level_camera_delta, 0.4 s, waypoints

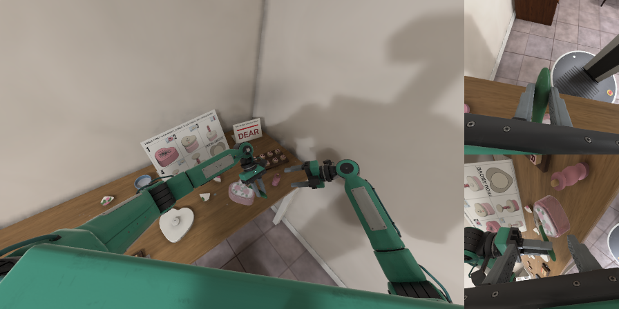R 256 600 406, -79 56 23, 47 81 -35, 75. L 128 659 366, 40 73 -56, -81 0 -58, 21. Base. Camera 779, 0 74 67, 100 0 0

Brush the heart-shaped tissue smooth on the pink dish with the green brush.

R500500500 L506511492500500500479 B500500500
